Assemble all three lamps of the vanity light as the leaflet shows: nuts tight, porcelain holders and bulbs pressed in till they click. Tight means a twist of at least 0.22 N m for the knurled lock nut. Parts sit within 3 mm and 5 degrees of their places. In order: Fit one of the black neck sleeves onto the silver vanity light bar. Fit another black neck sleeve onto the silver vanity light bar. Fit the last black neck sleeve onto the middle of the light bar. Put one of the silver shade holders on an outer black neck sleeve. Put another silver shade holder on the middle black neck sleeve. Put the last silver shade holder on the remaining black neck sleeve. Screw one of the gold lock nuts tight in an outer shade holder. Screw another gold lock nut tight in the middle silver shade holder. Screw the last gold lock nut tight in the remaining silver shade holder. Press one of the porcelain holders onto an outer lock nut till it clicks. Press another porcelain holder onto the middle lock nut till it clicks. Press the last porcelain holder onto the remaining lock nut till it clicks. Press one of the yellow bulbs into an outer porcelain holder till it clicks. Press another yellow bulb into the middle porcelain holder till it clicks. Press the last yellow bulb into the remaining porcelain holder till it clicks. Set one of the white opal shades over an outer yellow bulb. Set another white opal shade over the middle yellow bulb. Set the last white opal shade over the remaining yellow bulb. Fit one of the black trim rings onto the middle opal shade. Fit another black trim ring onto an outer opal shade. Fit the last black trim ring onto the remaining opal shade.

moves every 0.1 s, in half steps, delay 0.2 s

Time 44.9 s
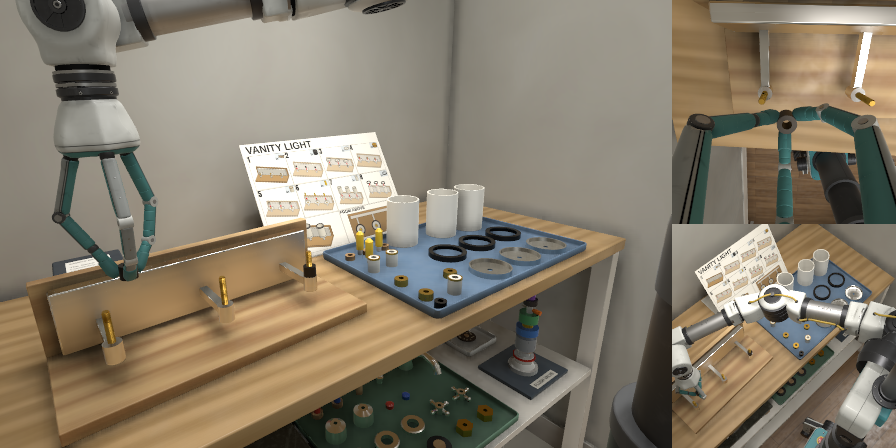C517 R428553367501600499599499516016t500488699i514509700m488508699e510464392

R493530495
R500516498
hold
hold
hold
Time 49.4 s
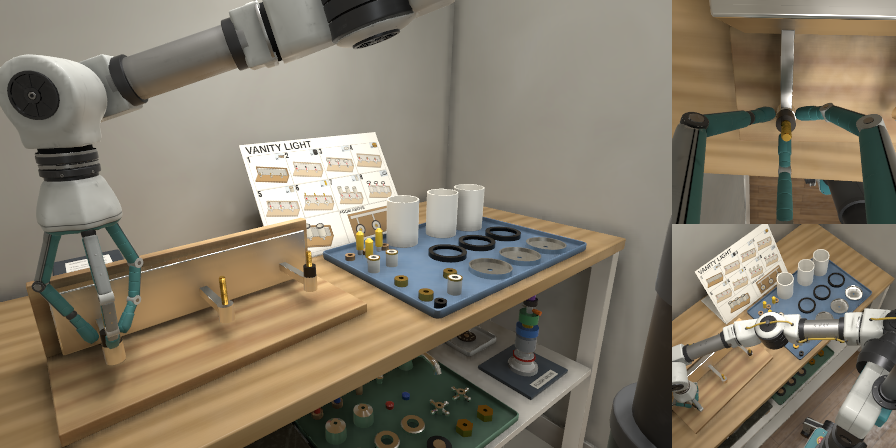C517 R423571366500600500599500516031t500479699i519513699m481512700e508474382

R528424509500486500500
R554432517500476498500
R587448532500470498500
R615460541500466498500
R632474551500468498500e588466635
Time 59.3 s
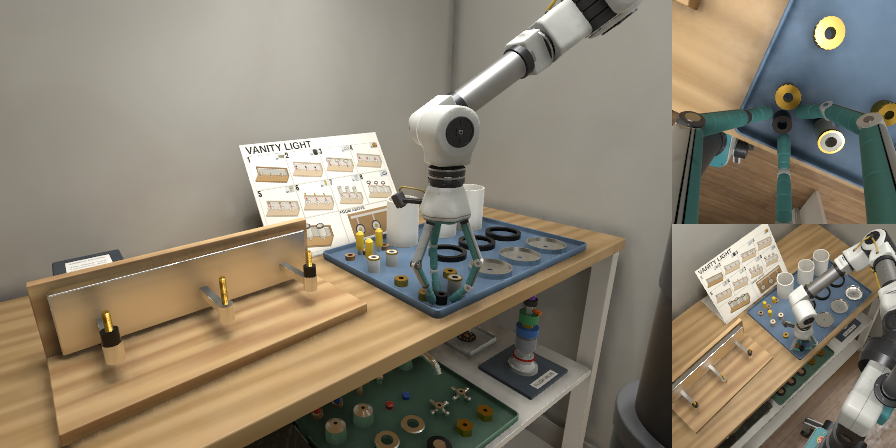C517 R543590418500600500584500555029t500479699i518510699m481511700e611466444

Rt500502500i498499500m503499500
Rt500504500i496498500m505497500
Ri496498500
Rt500504500i496498500m504497500
Rt500504500i496498500m505497500
Rt500499500i496498500m501500500
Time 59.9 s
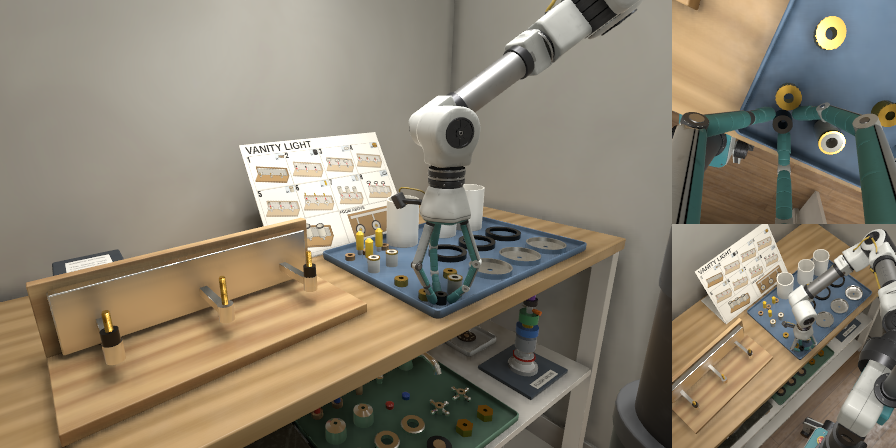C517 R543590418500600500584500555020t500483699i514508699m486508700e611466444

Rt500501500i499500500m502499499
Rt500507498i492495497m509494496
Rt500513496i485491494m517490493
hold
R499494496i485492494m515491494
R499478496500502500500e508488501
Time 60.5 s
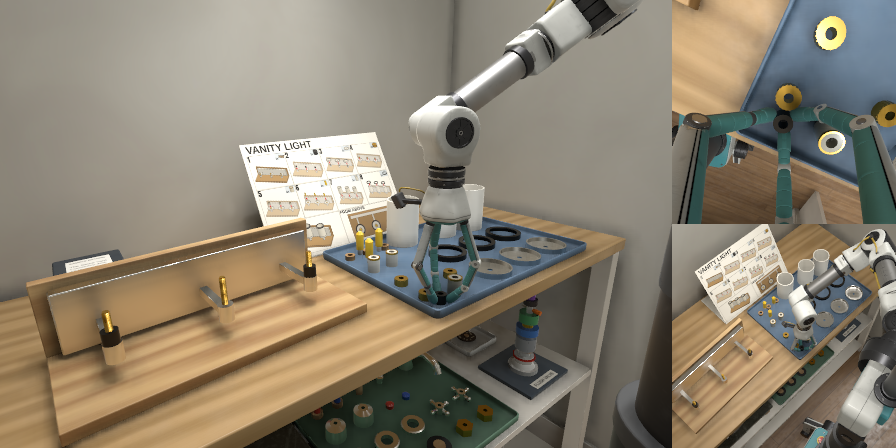C517 R543590418500600500584500555016t500485699i512507699m488508699e611466444

R495456495e511476502
R480428491500506500500
R461406484500508500500
R435394477500512500500
R414394470500512500500
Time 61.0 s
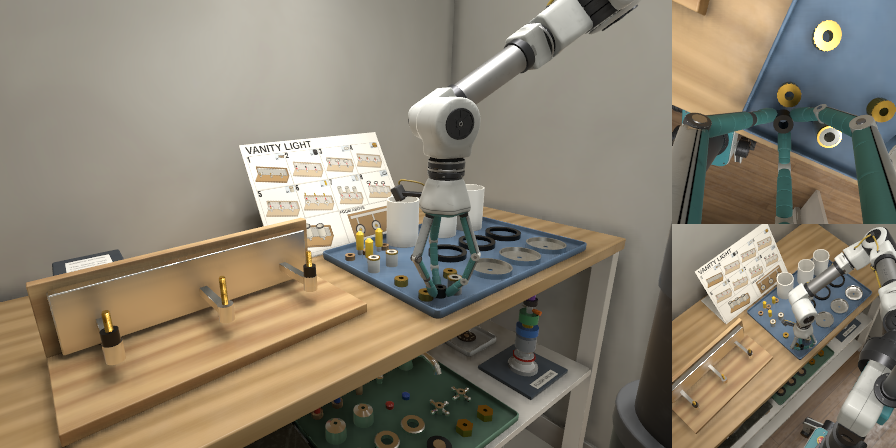C517 R542583418500600500585500553016t500485699i512507699m488508699e611462444

R396402463500514500500
R386414461500514498500e400476509
R377426458500514498500e387478505
R373434455500514498500
R366442454500512500500
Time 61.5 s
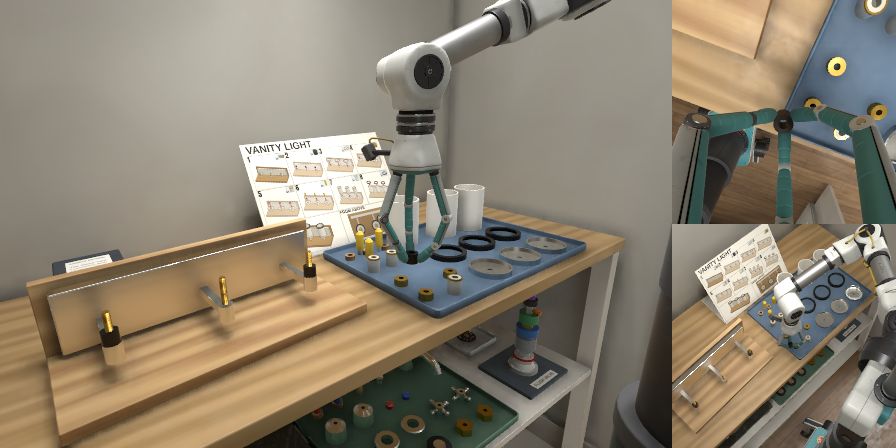C517 R524565413500600500589500546016t500485699i512507699m488508699e596457446

R364450452500512502500
R364458452500512502500
R362464450500514502500
R362468450500514502500
R360474451500514502500e372498453
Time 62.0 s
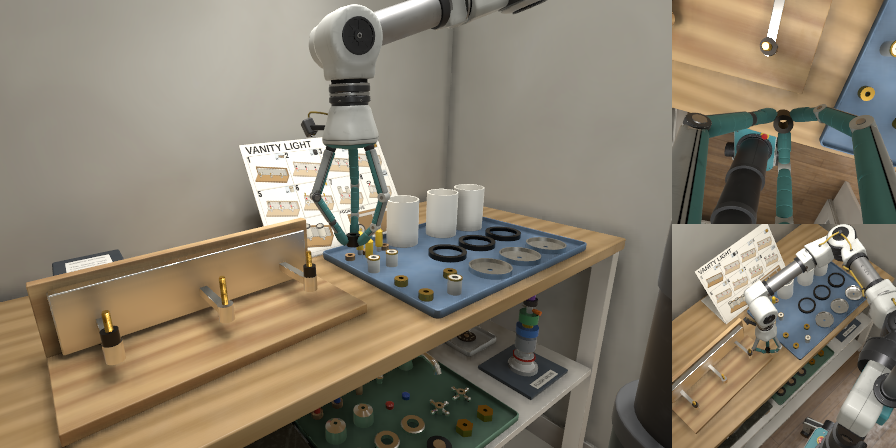C517 R499555405500600500592500538016t500485699i512507699m488508699e571456443

R360480451500514502500
R360488451500514500500
R366498452500514502500
R375508456500516502500i485493494m515492495
R399522464500516502500t500511496i484492493m516491494
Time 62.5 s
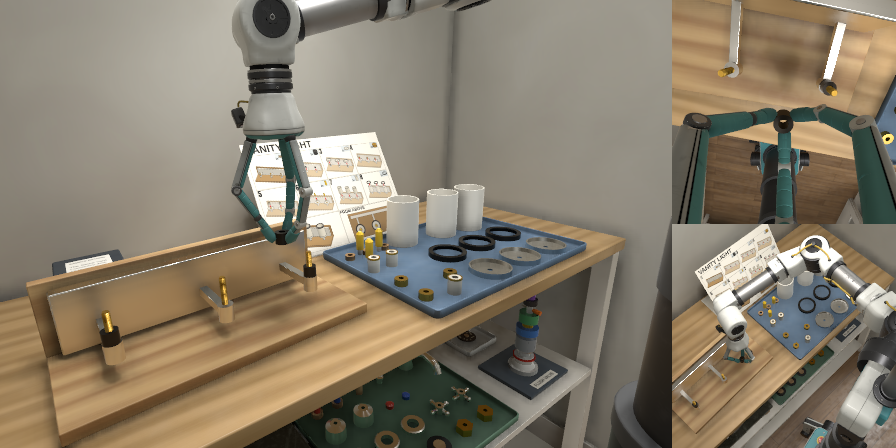C517 R472551396501600500596499529016t500485699i512507699m488508699e546457432

R426532472500514502500t500513496i482491493m519490493
R457540483500510502500t500514495i480489491m521489491
R480542489t500512496i482490492m519490492
R493530495t500510497i485492494m516491494
hold
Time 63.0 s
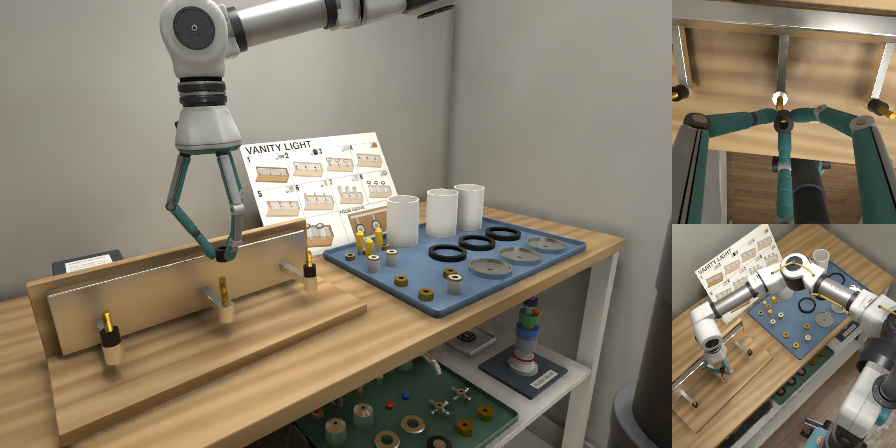C517 R455557390501600499598499520016t500485699i512507699m488508699e534462423

hold
hold
hold
R500500498
R502504498
R502512498
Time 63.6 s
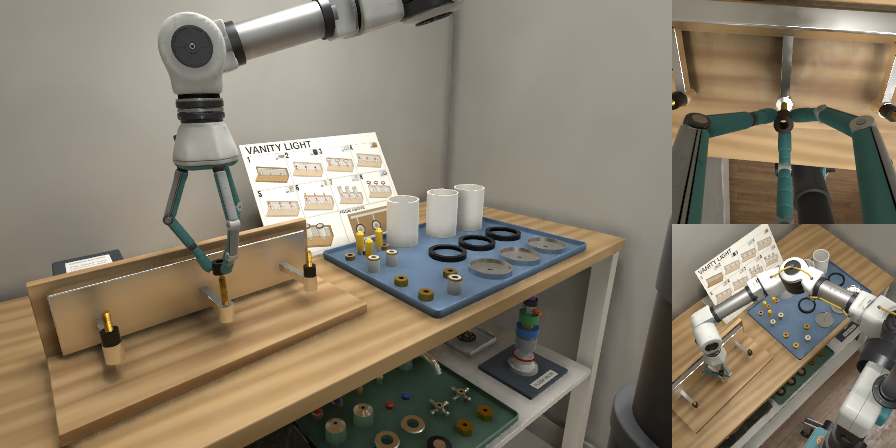C517 R454560390500600500598500520016t500485699i512507699m488508699e534463423

R501518496
R499516496
R499510496
hold
hold
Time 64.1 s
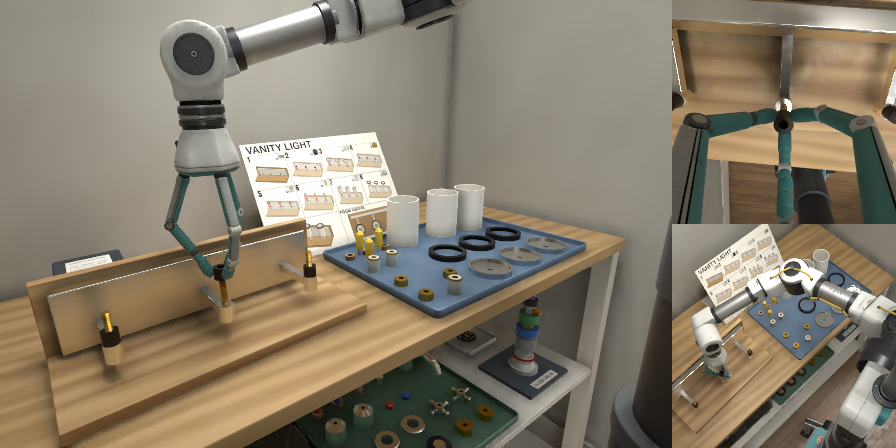C517 R454562390500600500598500520016t500485699i512507699m488508699e534465422

hold
R502512498
R502526498
R502542498502500500500
R499548496
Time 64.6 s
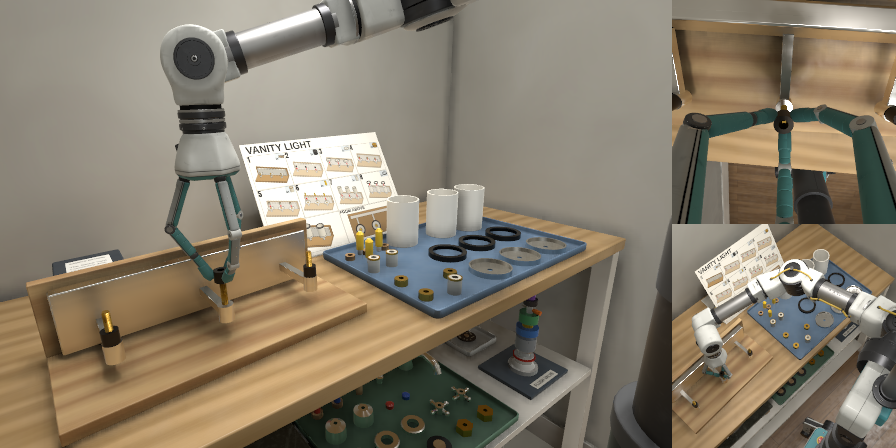C517 R454564390500600500598500520016t500485699i512507699m488508699e534466422

R499544496
R500536498
R502522498
hold
hold
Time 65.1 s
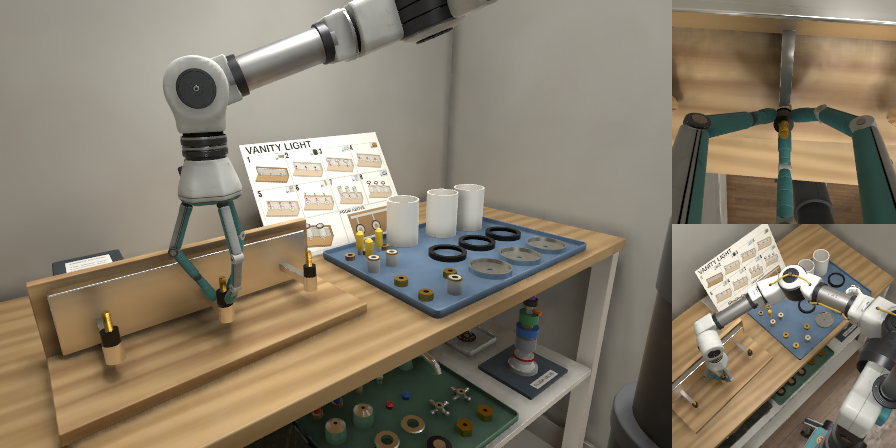C517 R454573390500600500598500520016t500485699i512507699m488508699e533470420

hold
Rt500505498i492496497m508496497
Rt500501500i499500500m500500501
Rt500499500i501500500m499500500
R500500498t500498500i501501500m499501500
Rt500498500i502501500m498501500
R500494498t500497500i502501500m498501500
R499478496t500492500i508505500m492504500
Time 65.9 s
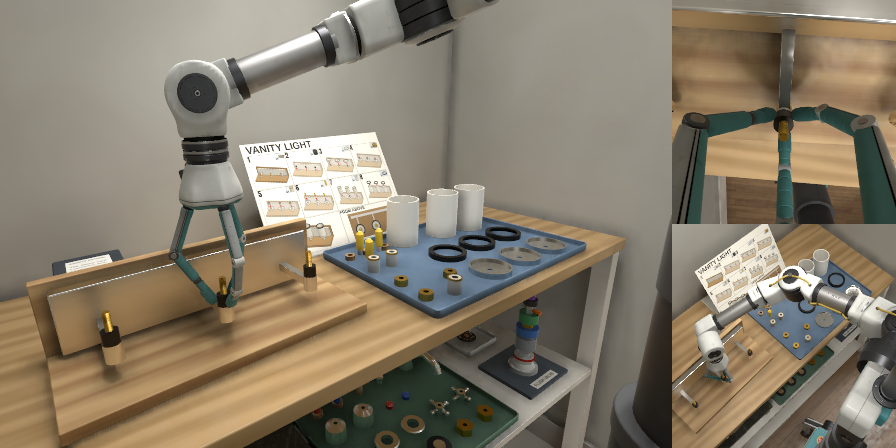C517 R454573390500600500598500520020t500483699i514508699m486509700e533471420

R499458496t500486501i512507500m488506500
R502438498t500483501i516509500m485508500
R506424501500498500500t500482500i516509500m484509499
R524426510500492500500t500482500i516509500m484509500
R548432520500486500500t500482500i516509500m484509500
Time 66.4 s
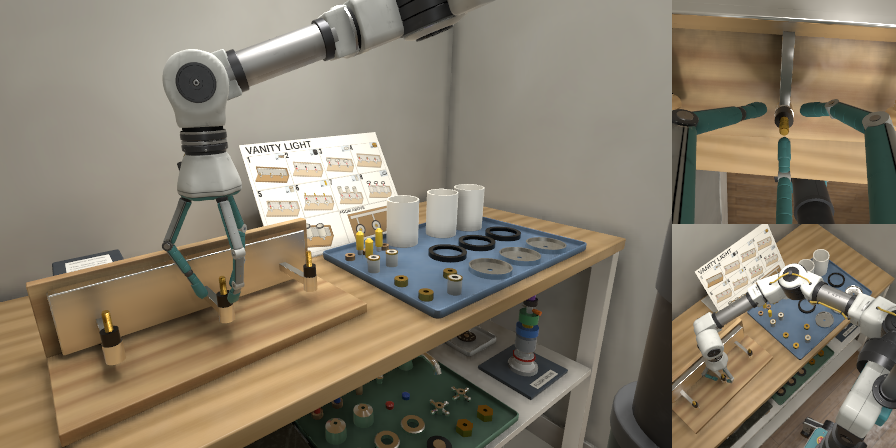C517 R454567390500600500598500520054t500466700i528517700m472517700e534466422

R581448537500482498500t500486500i513507500m487507500
R606460549500480498500t500493500
R623476558500480498500i504502500
R630484561500480498500e621476569
R634494562500482498500e626478562
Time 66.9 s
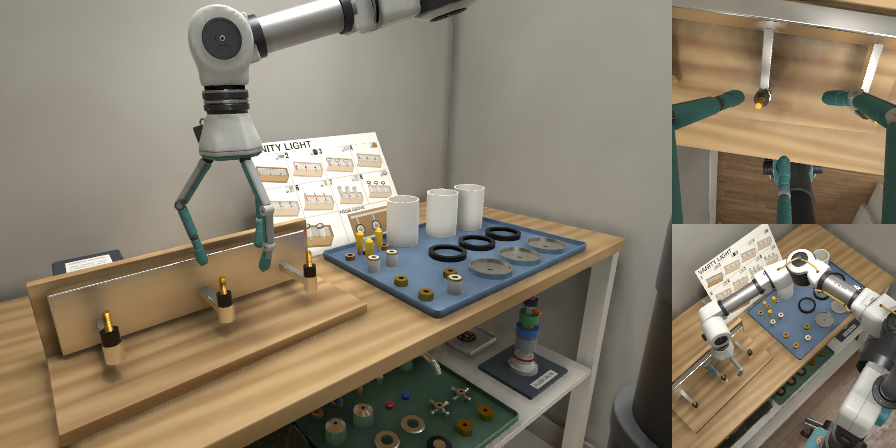C517 R466556396500600500596500529098t500444700i548528700m452528700e547460433

R634498562500482498500
R634502562500484498500
R632504563500484498500
R634510562500484498500
R634512562500484498500
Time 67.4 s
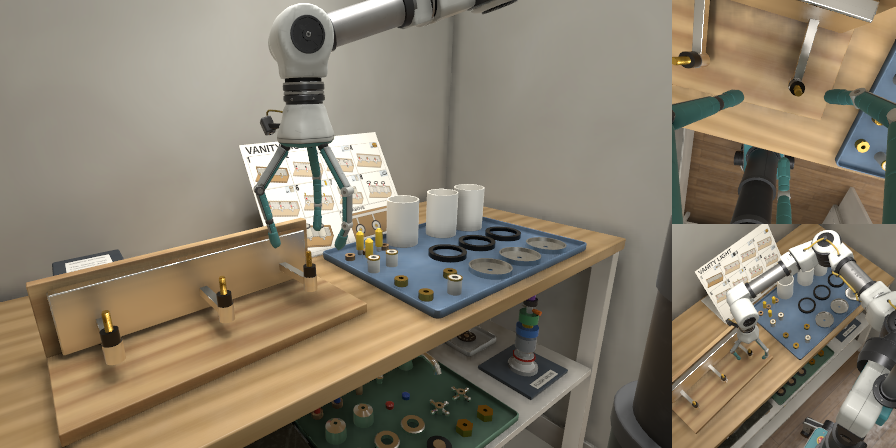C517 R492556409500600500591500540099t500444700i549528700m451528700e573456443

R634514562500484500500
R632514563500486500500
R632518563500486498500e644492498
R632520563500486498500
R632522561500484498500
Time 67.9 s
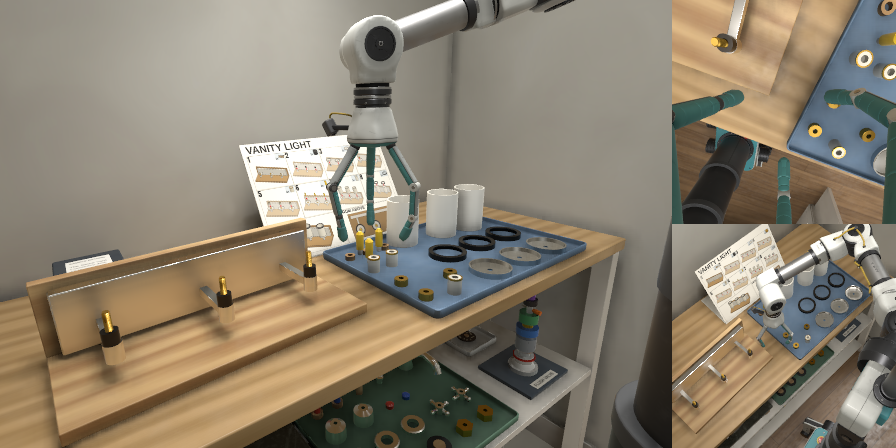C517 R518558422499600500587501550099t500444700i549528700m451528700e601455446

R632524561500484498500
R632526561500484500500
R630528563502484500500
R630532563502484500500
R630536561502484500500
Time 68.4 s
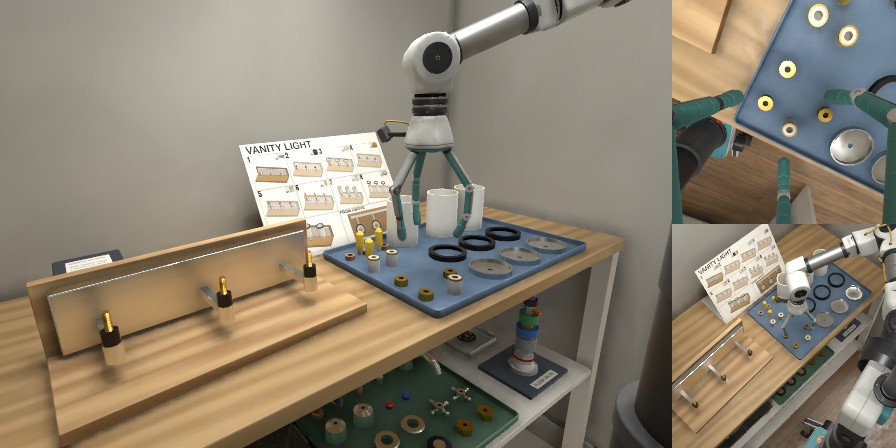C517 R543563434500600500581500558099t500444700i549528700m451528700e627455441

R628544559500482498500
R622548558500482500500
R606554551500480500500
R588558542502482500500
R559556526502484500500
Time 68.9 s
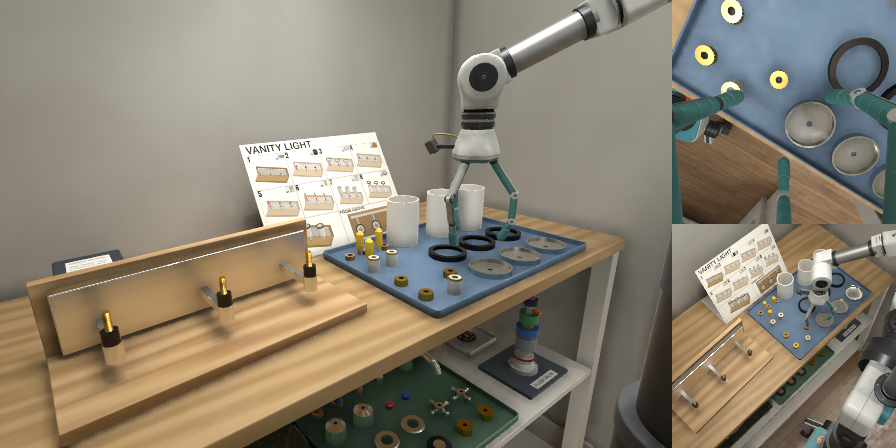C517 R567572446500600500574500567099t500444700i549528700m451528700e645455433

R533548513
R513532504
hold
hold
hold
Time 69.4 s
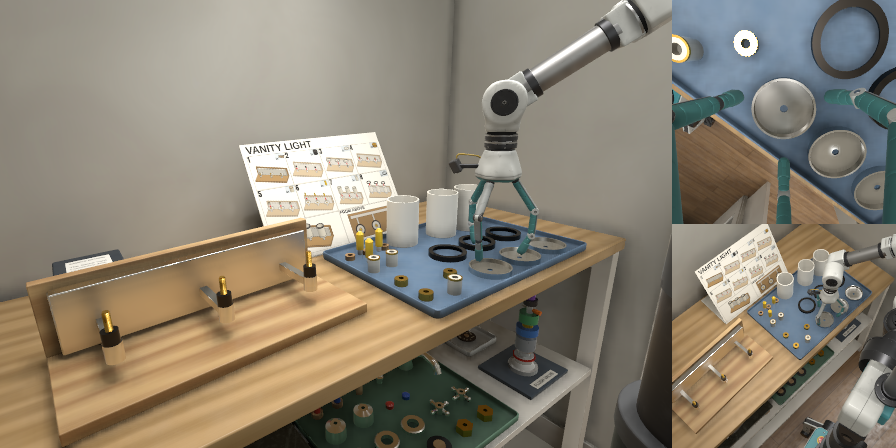C517 R577581451500600500568500573099t500444700i549528700m451528700e647456432

R499498496
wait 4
R499496496
hold
hold
R499516496e487500508
R501536494
R501548494
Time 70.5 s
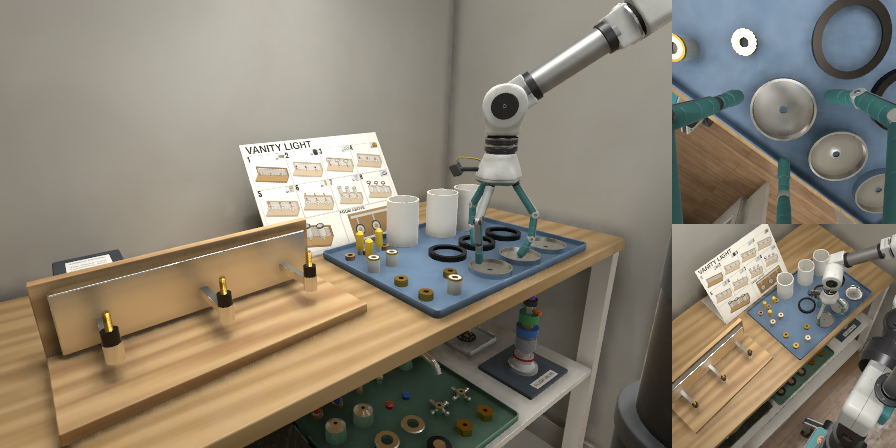C517 R577582451500600500568500573099t500444700i549528700m451528700e646456432

R501548496
R501534496
R500518498500500500500
hold
R499500496
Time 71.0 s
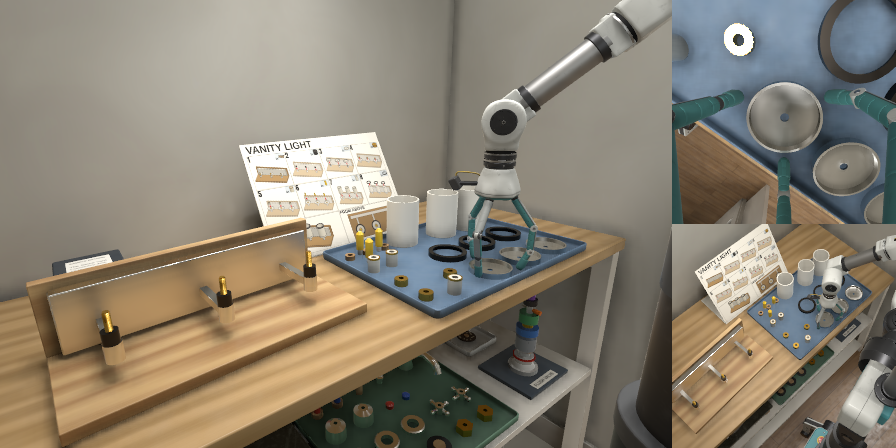C517 R577590451500600500568500573099t500444700i549528700m451528700e642458434

hold
hold
Rt500505500i496498500m504498500
hold
Rt500505500i496498500m504498500
Rt500505500i496497500m504498500
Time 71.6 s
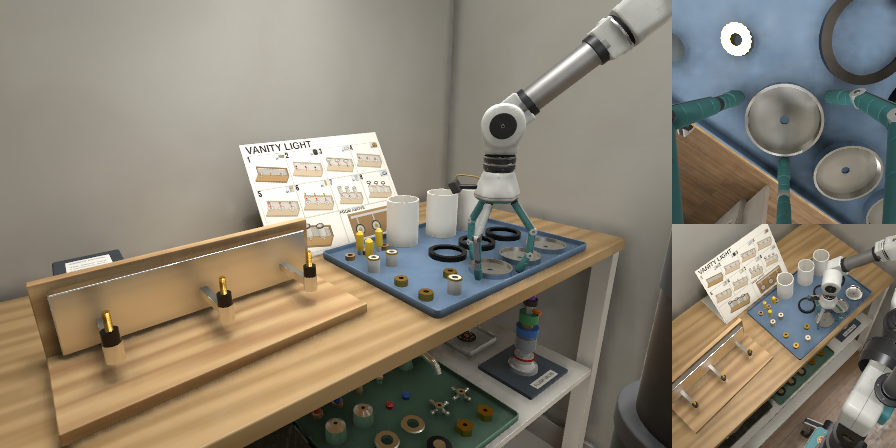C517 R577591451500600500568500573093t500448700i546527700m454527700e642458434

Rt500505500i496497500m504497500
Rt500505500i496497500m504497500
Rt500505500i496498500m504497500
Rt500500499i496498500m501500500
Rt500505499i494496499m506496499
Rt500510498i487492498m513492498
Rt500516498i481489497m520489497
hold
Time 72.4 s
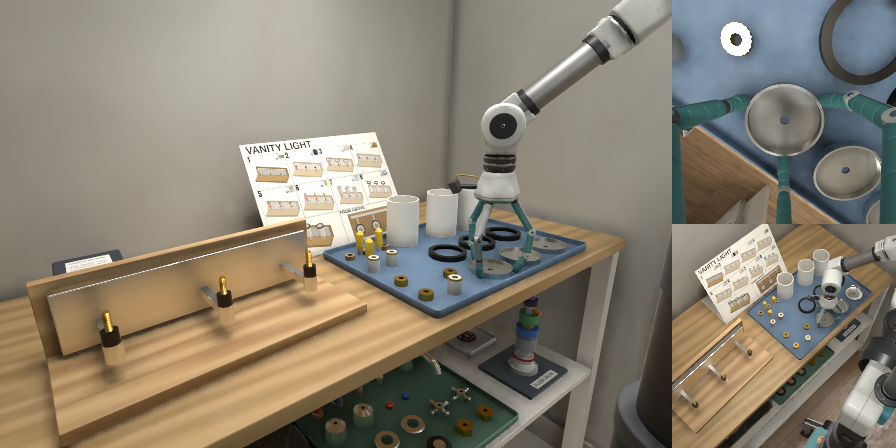C517 R577591451500600500568500573081t500454699i541523699m459524699e642458434

R499486496
R497466494500502500500
R486436488500506500500m518489497
R468406477500510500500
R441390465500514500500
R419390451500516500500
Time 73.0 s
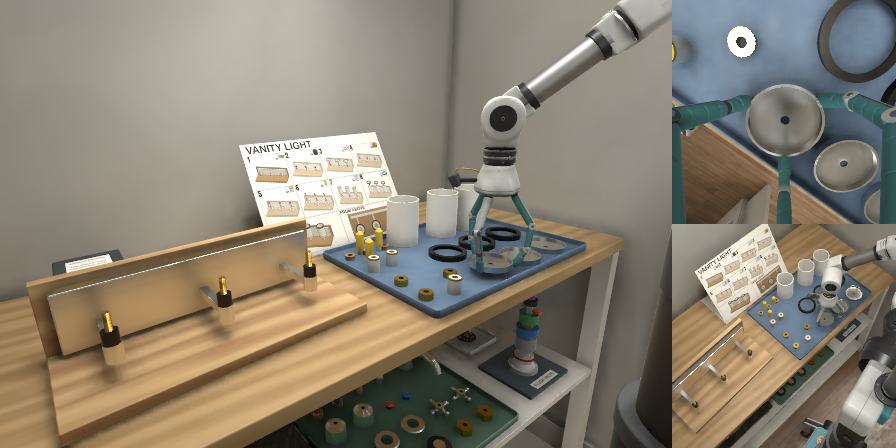C517 R575584450500600500570500572080t500455699i541524699m459524699e644456433

R399400442500516498500
R385412434500516498500
R376424430500514498500e416488543
R374434424500514500500
R369442423500514500500
